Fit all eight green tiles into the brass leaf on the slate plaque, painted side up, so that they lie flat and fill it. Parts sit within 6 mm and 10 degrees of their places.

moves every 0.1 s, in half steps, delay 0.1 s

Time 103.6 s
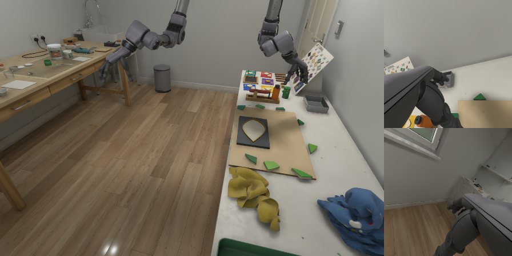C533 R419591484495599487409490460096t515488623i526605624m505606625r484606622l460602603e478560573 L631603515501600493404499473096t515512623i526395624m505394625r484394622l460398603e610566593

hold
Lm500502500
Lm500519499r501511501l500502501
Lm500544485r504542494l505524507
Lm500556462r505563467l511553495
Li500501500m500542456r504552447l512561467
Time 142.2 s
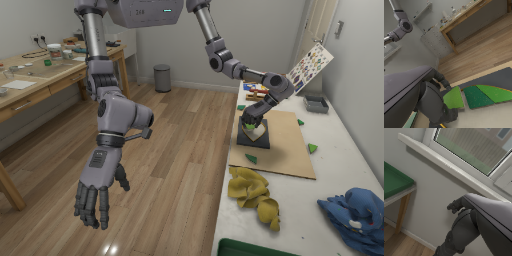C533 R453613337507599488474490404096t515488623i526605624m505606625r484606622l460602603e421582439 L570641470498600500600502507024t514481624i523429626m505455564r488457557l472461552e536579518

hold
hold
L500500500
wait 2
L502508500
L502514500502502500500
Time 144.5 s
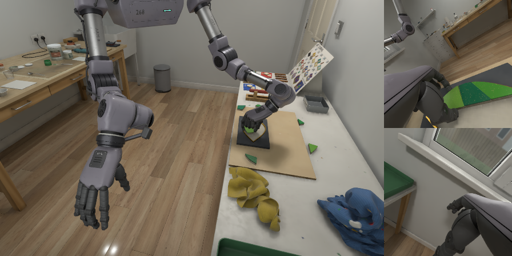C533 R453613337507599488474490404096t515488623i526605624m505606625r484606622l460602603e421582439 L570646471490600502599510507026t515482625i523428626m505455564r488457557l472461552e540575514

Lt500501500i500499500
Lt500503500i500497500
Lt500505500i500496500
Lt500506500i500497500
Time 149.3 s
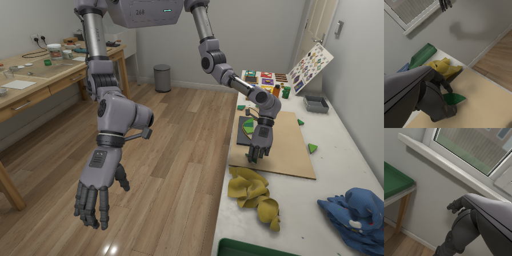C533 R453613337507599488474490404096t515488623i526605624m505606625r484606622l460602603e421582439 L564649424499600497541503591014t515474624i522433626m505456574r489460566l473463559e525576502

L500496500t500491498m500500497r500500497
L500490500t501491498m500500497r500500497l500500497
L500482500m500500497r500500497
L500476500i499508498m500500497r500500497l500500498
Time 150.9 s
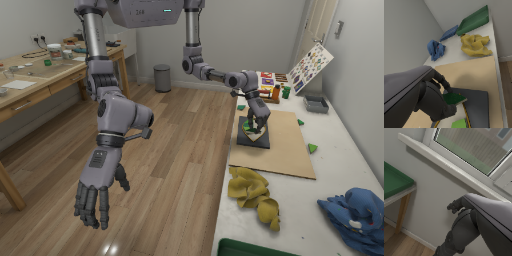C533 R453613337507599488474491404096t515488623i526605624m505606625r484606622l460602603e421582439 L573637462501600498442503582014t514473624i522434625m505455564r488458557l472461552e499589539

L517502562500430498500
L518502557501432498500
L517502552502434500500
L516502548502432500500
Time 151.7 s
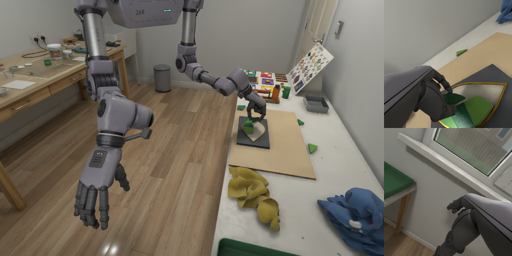C533 R453613337507599488474490404096t515488623i526605624m505606625r484606622l460602603e421582439 L579637484503600499400503495014t514473624i522434625m505455564r488458557l472461552e495589540

L513500528502430501500
L514500523502432501500
L514500517502432501500
L513500513502432500500
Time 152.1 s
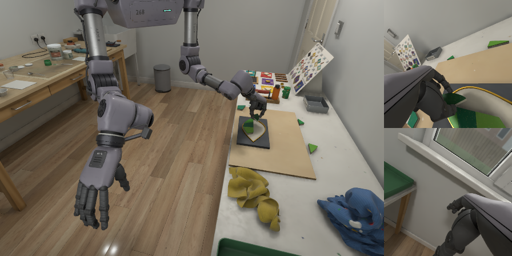C533 R453613337507599488474490404096t515488623i526605624m505606625r484606622l460602603e421582439 L582637490503600501415503447014t514473624i522434625m505455564r488458557l472461552e502589532

L513500509500432500500
L510502508500434502500
L509506504502444501500
L508510500502456501500
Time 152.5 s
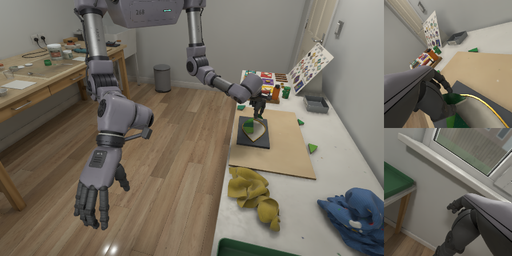C533 R453613337507599488474490404096t515488623i526605624m505606625r484606622l460602603e421582439 L585638492502600502450503414014t514473624i522434625m505455564r488458557l472461552e512587524

L504516499500474502500
L502516500500490500500
L498512500
L498508500
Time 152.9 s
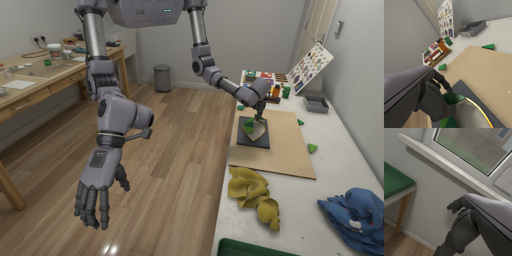C533 R453613337507599488474490404096t515488623i526605624m505606625r484606622l460602603e421582439 L585641492502600503465503407014t514473624i522434625m505455564r488458557l472461552e515586521

hold
hold
hold
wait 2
L501506498499500502500
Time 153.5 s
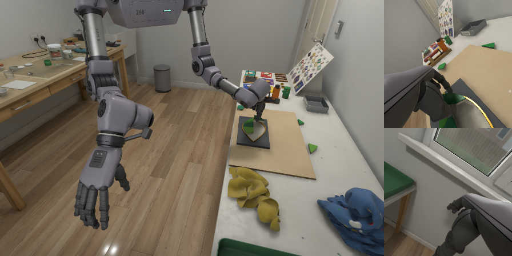C533 R453613337507599488474490404096t515488623i526605624m505606625r484606622l460602603e421582439 L585641492502600503464503407014t514473624i522434625m505455564r488458557l472461552e515586521

L501510498497502503500
L501512498497502503500
L500514500
L500510500
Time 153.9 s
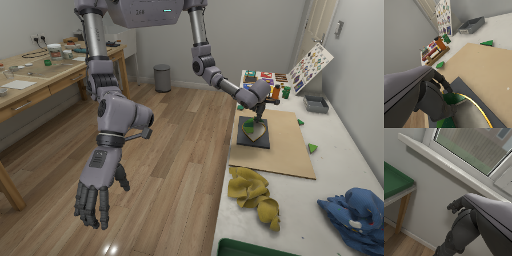C533 R453613337507599488474490404096t515488623i526605624m505606625r484606622l460602603e421582439 L585644492500600501464501407014t514473624i522434625m505455564r488458557l472461552e516586521

L498506500
L496506501501500498500
L496508499505500497500
L498506499509500494500
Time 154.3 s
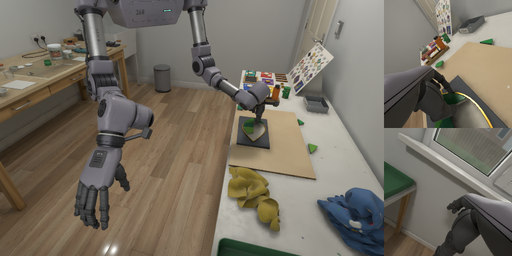C533 R453613337507599488474490404096t515488623i526605624m505606625r484606622l460602603e421582439 L585646492501600503464503407014t514473624i522434625m505455564r488458557l472461552e515586521

L501504498511500493500
L502502501
L503500505500498500500
L501500506500498500500
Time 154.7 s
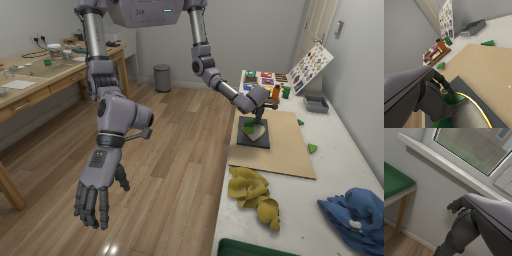C533 R453613337507599488474490404096t515488623i526605624m505606625r484606622l460602603e421582439 L585646492504600507464508407014t514473624i522434625m505455564r488458557l472461552e515585519

Lt502494499i500505499
L500500498502500500500t501498500i500502500
L500500500t500501500i500499500
hold
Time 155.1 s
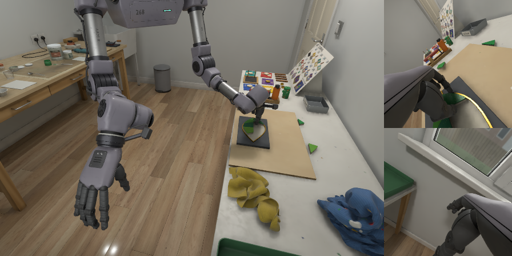C533 R453613337507599488474490404096t515488623i526605624m505606625r484606622l460602603e421582439 L585646493504600508465509407016t514475625i522433626m505455564r488458557l472461552e515585519

Lt500501500i500499500
Lt500501500i500499500
Lt500502500i500498500
hold
Lm500501504r500501504l500501503
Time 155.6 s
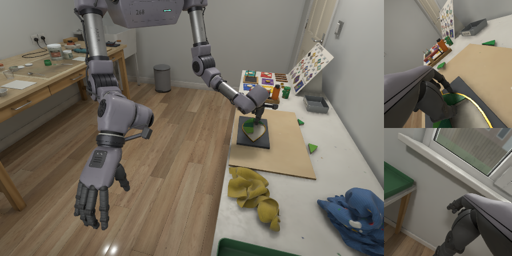C533 R453613337507599488474490404096t515488623i526605624m505606625r484606622l460602603e421582439 L585646493504600508465509407018t514476625i522431626m505455564r488458557l472461552e515585519

Lm500501507r500501505l500501505
Lt501500500m500501507r500502506
Lm500500506r500501505l500501504
Lm500500504l500501503
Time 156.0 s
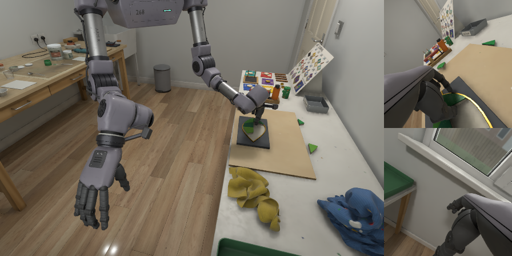C533 R453613337507599488474490404096t515488623i526605624m505606625r484606622l460602603e421582439 L585646493504600508465509407018t515477625i522431626m505457571r489460563l473462556e515585519

Lr500500502
Lr500500501
Lm500500501r500500501
L500496500
L500490500
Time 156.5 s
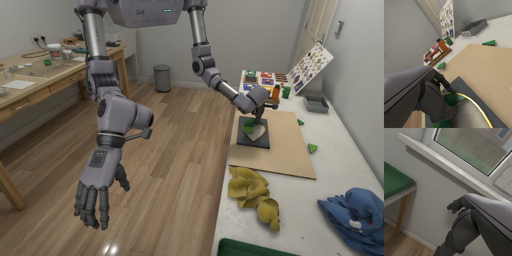C533 R453613337507599488474490404096t515488623i526605624m505606625r484606622l460602603e421582439 L585646493504600508465509407018t515477625i522431626m505457574r489460566l473463559e515585519

L500482500
L500480500t500501500i500498500
L500482500t500505500i501495500
L501486504500502498500t500508500i501492500
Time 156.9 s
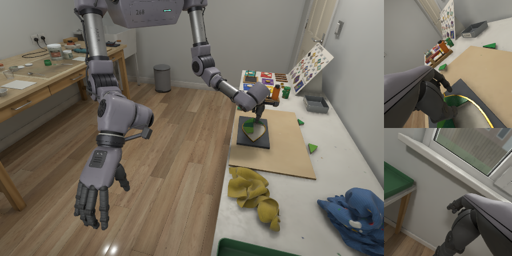C533 R453613337507599488474490404096t515488623i526605624m505606625r484606622l460602603e421582439 L585642493504600508465509407020t515478625i523429626m505457574r489460566l473463559e515586520

L506482517498512499500t500508500i501492500
L513476536496526499500
L523480562493542498500
L530488583490556494500
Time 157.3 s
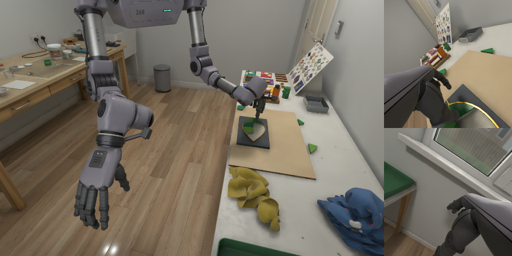C533 R453612337507599488474490404096t515488623i526605624m505606625r484606622l460602603e421582439 L588638500506600503448506415032t515486625i523421626m505457574r489460566l473463559e512588532

L535494594488562495500
L537498596487566497500
L540498599487568499500
L538502600487568499500
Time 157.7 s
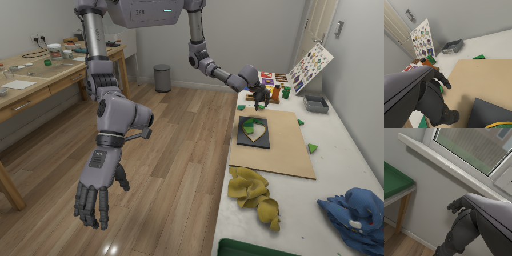C533 R453612337507599488474491404096t515488623i526605624m505606625r484606622l460602603e421582439 L596637520507599491415502447032t515486625i523421626m505457574r489460566l473463559e513584569

L537508592486564501500
L534516582486560503500
L528522563491546504500
L519524543495530503500
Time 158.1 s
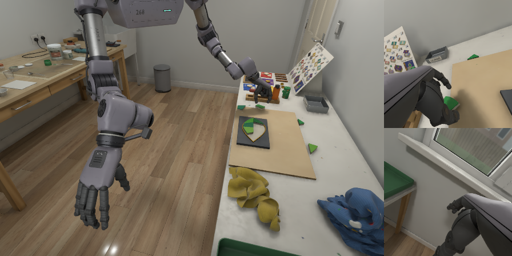C533 R454613338507599489474491404096t515488623i526605624m505606625r484606622l460602603e421582439 L602640536500598482401497488032t515486625i523421626m505457574r489460566l473463559e526563599

L509520520496514501500
L505512511498504500500
L501506504
hold
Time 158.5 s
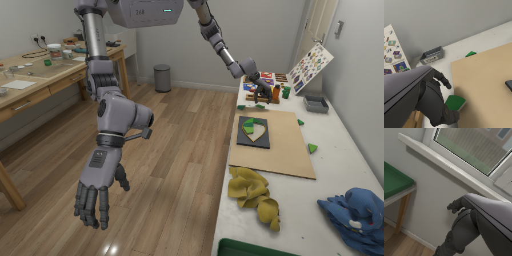C533 R453613337507599488474490404096t515488623i526605624m505606625r484606622l460602603e421582439 L603643539497598480400496495032t515486625i523421626m505457574r489460566l473463559e528560601

hold
hold
L500508502
L500516502499500502500
L500522502
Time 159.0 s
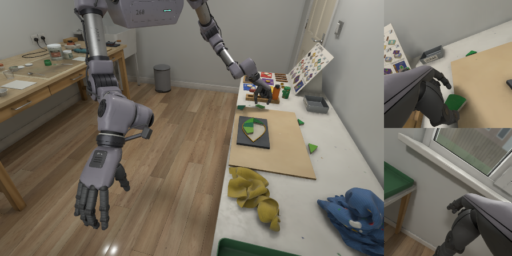C533 R453613337507599488474490404096t515488623i526605624m505606625r484606622l460602603e421582439 L603645539497598480400496494032t515486625i523421626m505457574r489460566l473463559e527561600

L502522501
L500520502
L500516498t500496500i500502500
L500510498t500493500i500505500
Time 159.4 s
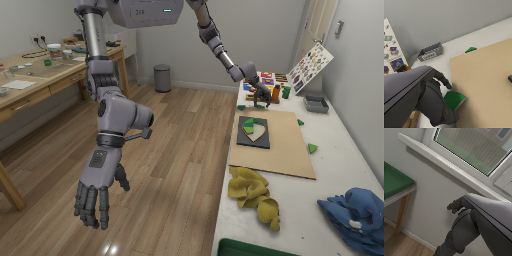C533 R453613337507599488474490404096t515488623i526605624m505606625r484606622l460602603e421582439 L603649540496598480400495494031t515485625i523421626m505457574r489460566l473463559e525565597

L500506498
Lt500495500i500505500
Lt500496500i500505500
Lt500500499i500501500
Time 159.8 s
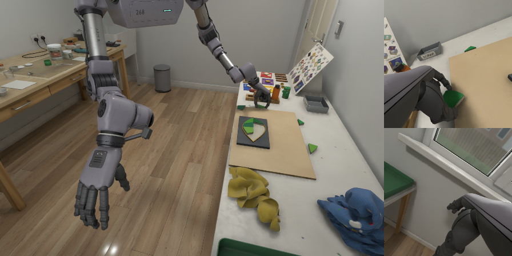C533 R453613337507599488474490404096t515488623i526605624m505606625r484606622l460602603e421582439 L603650539496598480400495494023t515479625i523426626m505457574r489460566l473463559e525565596

Lt501496499i500504499m500500499r500500499
Lt501492498i500507498m500500497r500500497l500500498
hold
Lt500492499m500500497r500500497l500500497
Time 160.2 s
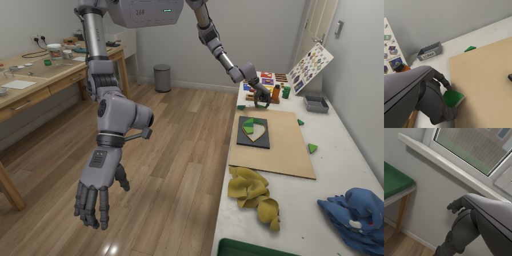C533 R453613337507599488474490404096t515488623i526605624m505606625r484606622l460602603e421582439 L603650539496598480400495494021t515478624i523427625m505457572r489460564l473463558e525565597

L500496500m500500497r500500497
L500490500t501493499m500500497l500500498
L500482500m500500497r500500497l500500498
L500474498
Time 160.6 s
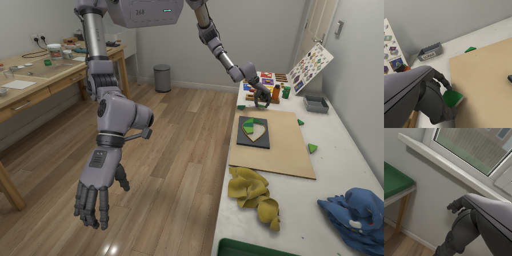C533 R453613337507599488474490404096t515488623i526605624m505606625r484606622l460602603e421582439 L603648539497598480400495494021t514478624i523427625m505456568r489460560l473463555e526564598

L497458486500498500500m500500497r500499497l500499498
L493446471502494500500
L484458440506486499500
L475478411510480498500m500499498r500499499l500499499
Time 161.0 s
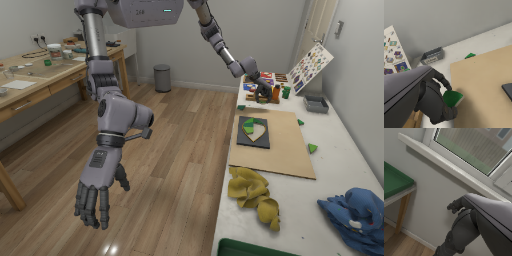C533 R454613338507599488474491404096t515488623i526605624m505606625r484606622l460602603e421582439 L602638533498598482401496489021t514478624i523427625m505456566r488459558l473462553e526563598

L467492389512476497500
L467498380512474499500
L466500376512472499500
L466500376513474501500
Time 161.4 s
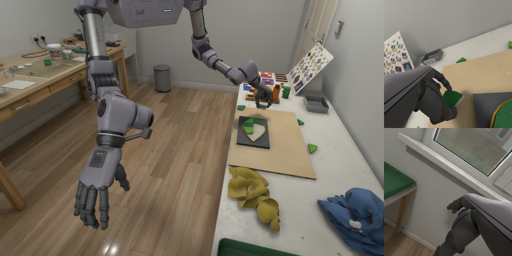C533 R453613337507599488474490404096t515488623i526605624m505606625r484606622l460602603e421582439 L595637510502599490404499471022t515478624i523427625m505455564r488458557l473461552e512585566

L467500378513474501500l500499499
L470500386513474501500t502494499
L473506404511478502500
L479510423506484501500
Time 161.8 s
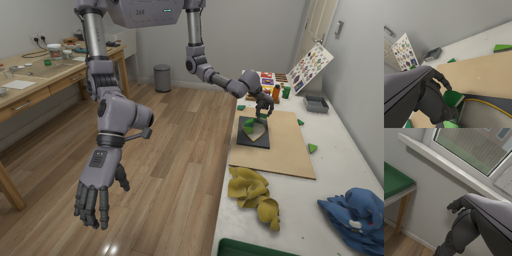C533 R453612337507599488474490404096t515488623i526605624m505606625r484606622l460602603e421582439 L589638486502600499411501454022t515478624i523427625m505455564r488458557l472460552e507589532

L488516458504490499500
L496518482
L500514498
L500508500
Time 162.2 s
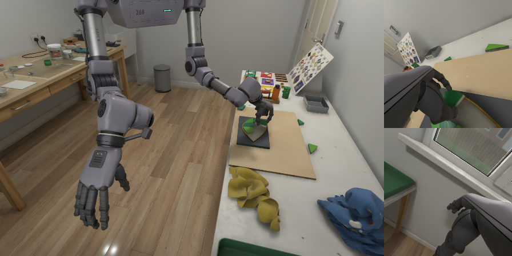C533 R453613337507599488474490404096t515488623i526605624m505606625r484606622l460602603e421582439 L587641480502600501414503450022t516478624i523427625m505455564r488458557l472460552e507588525

hold
hold
L500500502
hold
hold
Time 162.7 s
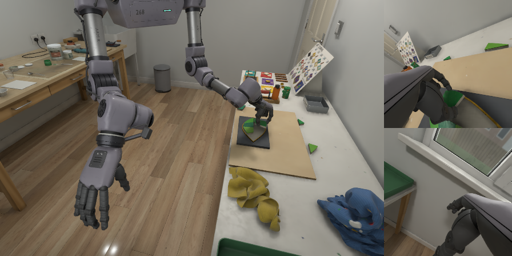C533 R453613337507599488474490404096t515488623i526605624m505606625r484606622l460602603e421582439 L587642480502600501414502450022t516478624i523427625m505455564r488458557l472460552e506588525

hold
L501502498503500505500
L501504496509500510500
L501504496t500494499
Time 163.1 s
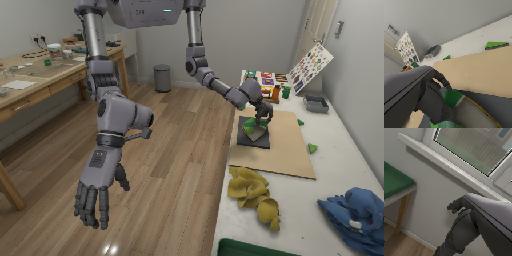C533 R453613337507599488474490404096t515488623i526605624m505606625r484606622l460602603e421582439 L587642480499600504414501450022t516478624i523427625m505455564r488458557l472460552e508587523

L500506498503500503500
L499512502
L500512502
L499508502
